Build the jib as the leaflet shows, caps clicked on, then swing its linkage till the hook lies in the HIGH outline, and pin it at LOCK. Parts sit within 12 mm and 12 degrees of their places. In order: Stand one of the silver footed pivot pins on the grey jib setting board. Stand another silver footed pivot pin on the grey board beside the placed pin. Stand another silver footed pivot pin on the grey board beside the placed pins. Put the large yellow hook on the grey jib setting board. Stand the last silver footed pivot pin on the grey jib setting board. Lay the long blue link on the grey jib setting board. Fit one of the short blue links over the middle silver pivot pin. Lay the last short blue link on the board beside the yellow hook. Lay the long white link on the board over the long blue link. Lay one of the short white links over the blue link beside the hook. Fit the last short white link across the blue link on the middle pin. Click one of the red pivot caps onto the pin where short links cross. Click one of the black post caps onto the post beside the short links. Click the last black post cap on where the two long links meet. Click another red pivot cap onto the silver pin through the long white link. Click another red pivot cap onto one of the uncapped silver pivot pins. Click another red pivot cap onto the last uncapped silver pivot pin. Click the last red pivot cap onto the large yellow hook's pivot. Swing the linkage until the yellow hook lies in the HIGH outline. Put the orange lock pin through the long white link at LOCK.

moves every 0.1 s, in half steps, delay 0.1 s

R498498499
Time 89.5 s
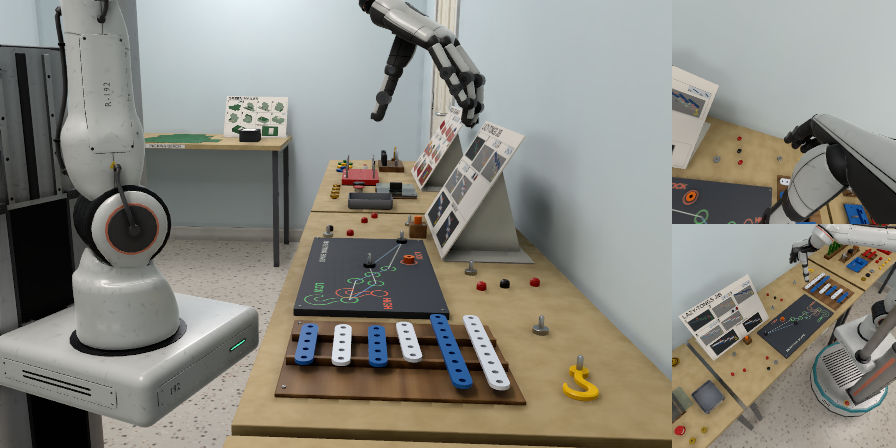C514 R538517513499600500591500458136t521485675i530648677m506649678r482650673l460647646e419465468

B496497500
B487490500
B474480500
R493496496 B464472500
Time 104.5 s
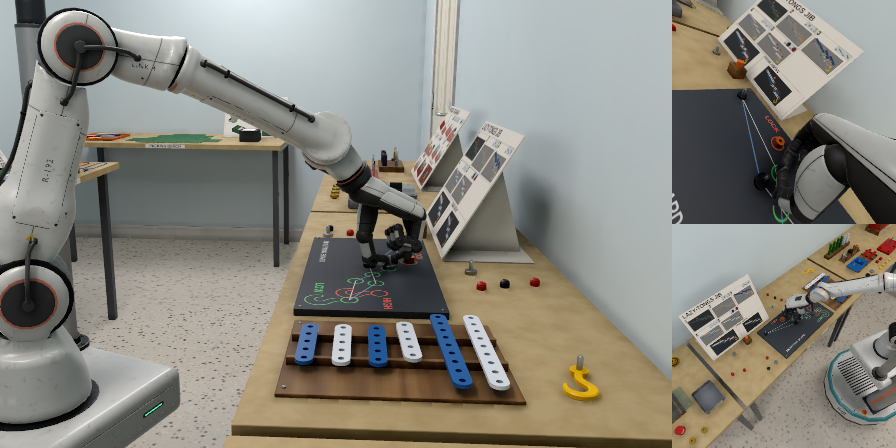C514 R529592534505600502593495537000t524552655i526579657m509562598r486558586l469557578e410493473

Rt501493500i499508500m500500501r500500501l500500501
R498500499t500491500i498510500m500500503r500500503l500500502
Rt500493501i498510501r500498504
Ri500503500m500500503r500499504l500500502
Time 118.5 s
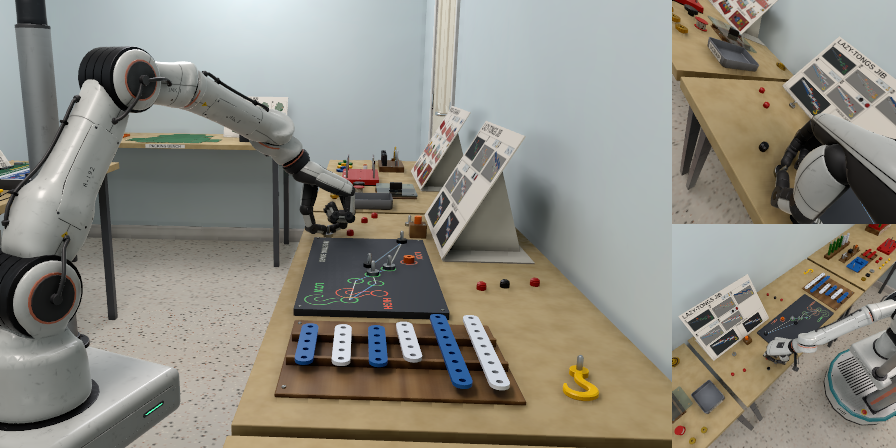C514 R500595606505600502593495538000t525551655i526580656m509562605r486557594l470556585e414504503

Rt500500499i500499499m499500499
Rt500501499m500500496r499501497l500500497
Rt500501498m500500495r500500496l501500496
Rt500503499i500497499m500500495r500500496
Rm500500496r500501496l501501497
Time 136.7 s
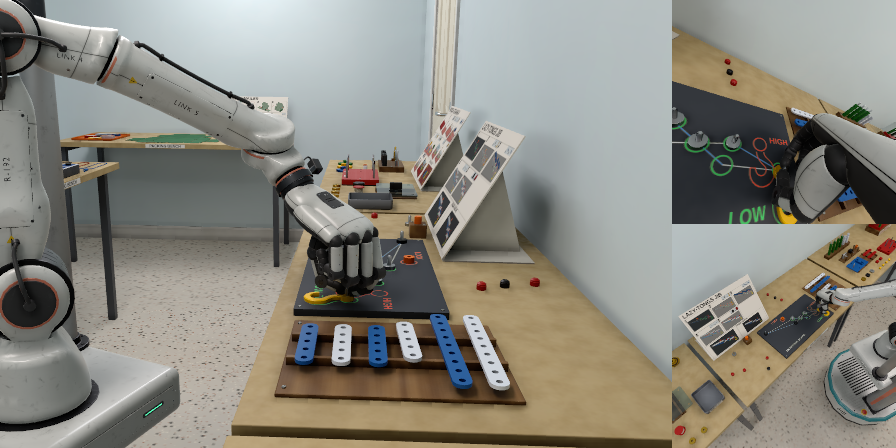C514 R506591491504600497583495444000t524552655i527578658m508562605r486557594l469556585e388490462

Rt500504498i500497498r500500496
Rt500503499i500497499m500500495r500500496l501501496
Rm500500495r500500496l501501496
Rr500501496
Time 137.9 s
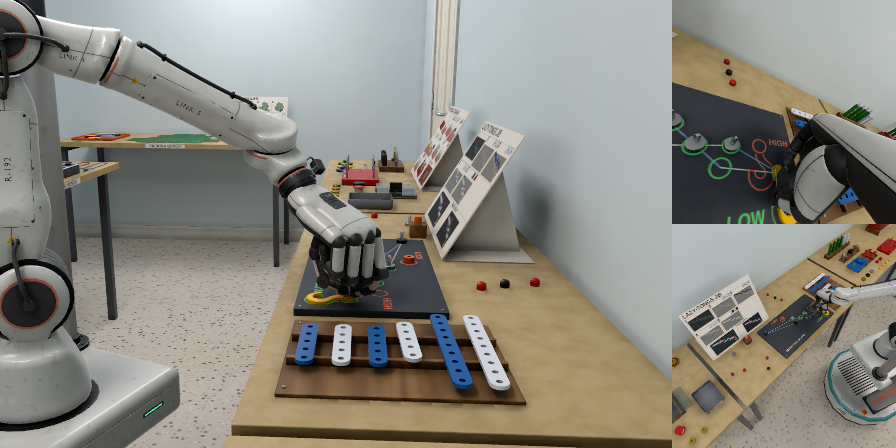C514 R507591490504600497583495444000t524551654i526579657m509562596r486558586l470557578e389490463

Rt500494500i499508500m500500503r500499502l500499502
Rt500496500i499507500m500499504r500500503
Rm500500507r500499504l500499502
Rt500500501m500500503l500500502
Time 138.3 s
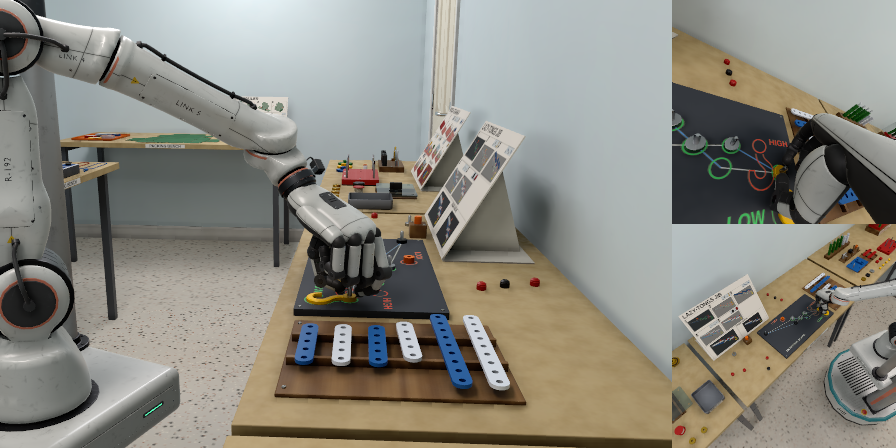C514 R507591490504600497583495444007t524546654i525587656m509561600r487557588l470556579e389490463

Rm499500503r499500503l500500502
Rm499501503r499500503l500500502
Rl500500502
Rm500501502r500500502l501500502
Rl501500502
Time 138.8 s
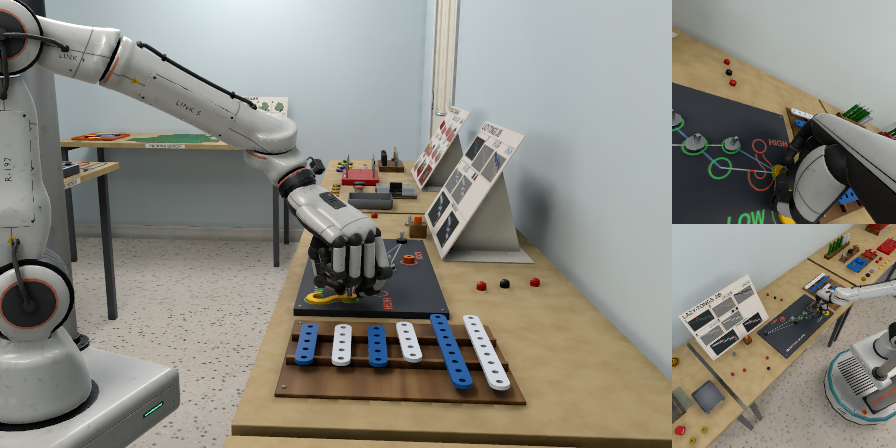C514 R507591490504600497583495444008t524546655i525588657m509562605r486557593l469556582e389490463

R500492497
R498476499
R498456499
R498440499
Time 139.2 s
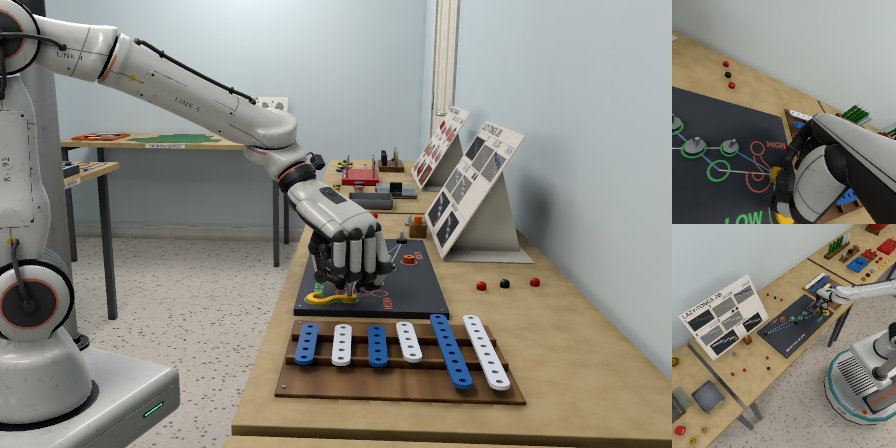C514 R507588490504600497583495444008t524546655i525588657m509562605r486557594l470556584e388490462

R498434499
R498438499500500500500
R498454499
R498476499
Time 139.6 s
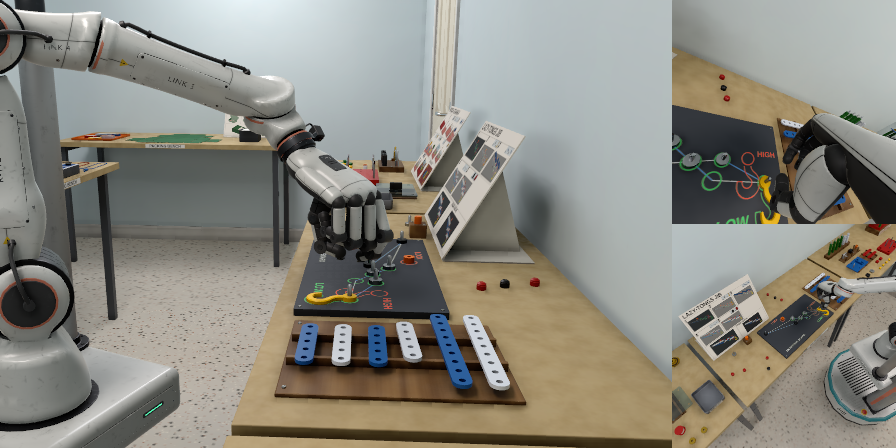C514 R507575490505600497583494444008t524546655i525588657m509562605r486557594l470556584e384490460

hold
hold
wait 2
B499502500
B495509500
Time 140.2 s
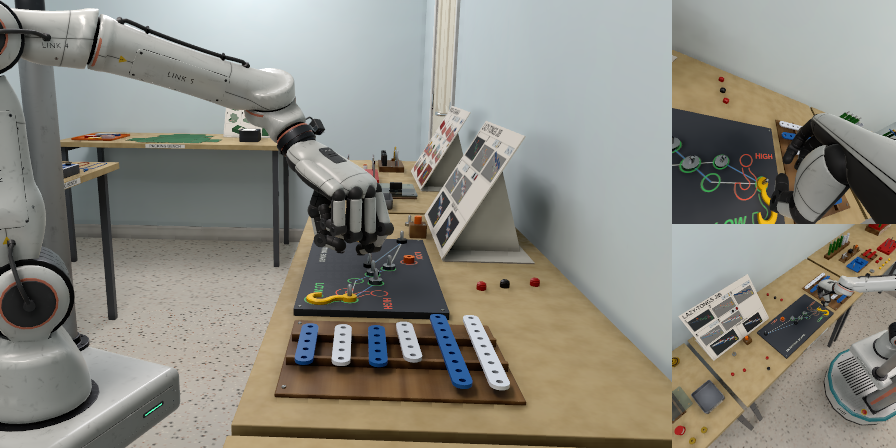C514 R507573490504600497583495444008t524546655i525588657m509562605r486557594l470556584e384490460

B488520500
B482531500
B476541500
B471548500
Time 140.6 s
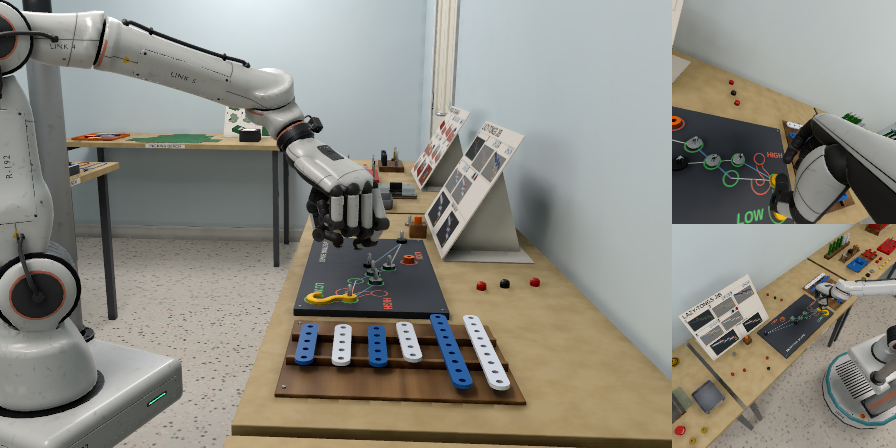C514 R506573501504600498583495444008t524546655i525588657m509562605r486557594l470556584e383490469

B469551500
B468554500
B470552500
B472548500
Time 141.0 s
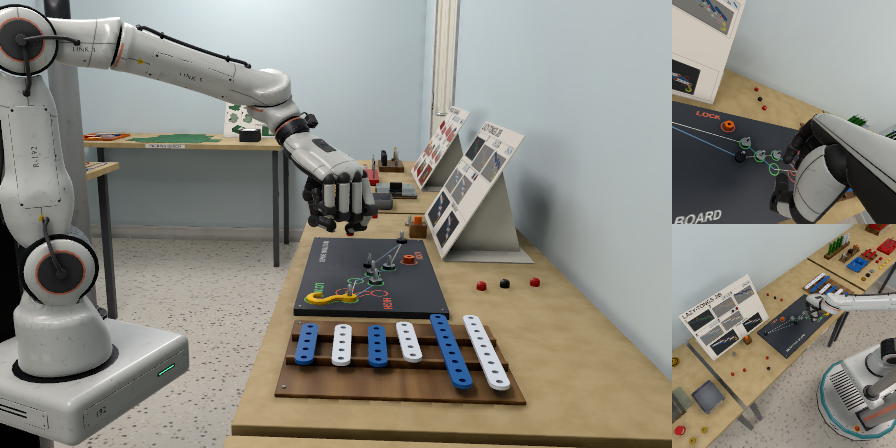C514 R503573525504600497583495444008t524546655i525588657m509562605r486557594l470556584e380490494

B475541500
B479534500
B486522500
B494511500
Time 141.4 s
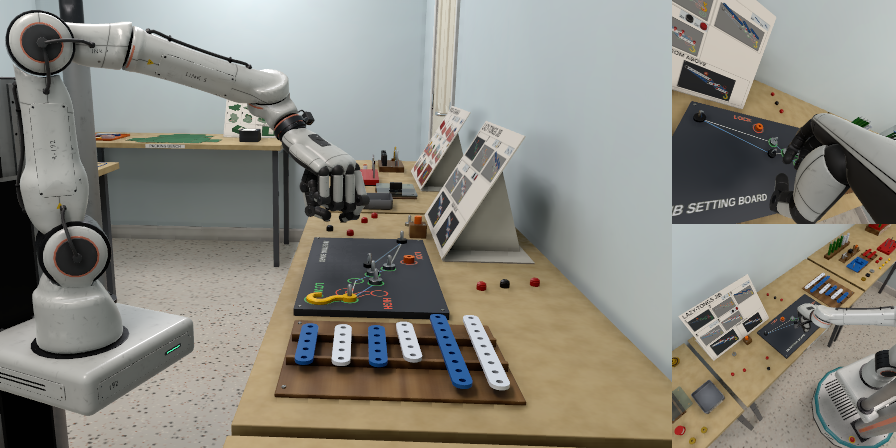C514 R501573548504600497583494444008t524546655i525588657m509562605r486557594l470556584e377490515

hold
hold
hold
hold
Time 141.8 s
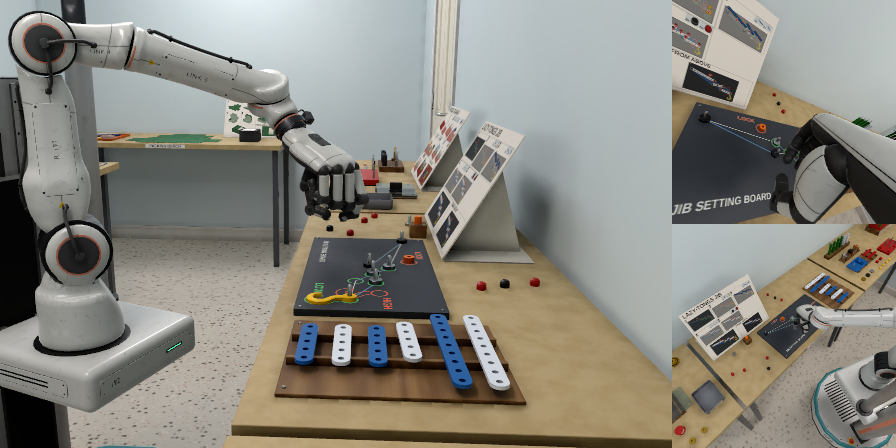C514 R501573549504600497583495444008t524546655i525588657m509562605r486557594l470556584e377490519

R510502519500492500500
R523506541500484500500
R538510561500476500500
R543512573500470500500
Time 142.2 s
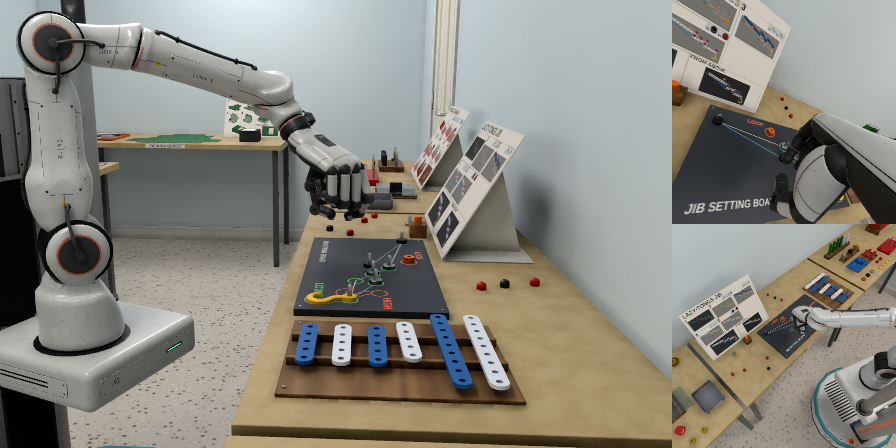C514 R504575555504600497587495451008t524546655i525588657m509562605r486557594l470556584e380490520

R548512583501466498500
R550512587501466498500
R551512585503466497500
R551512585504466498500
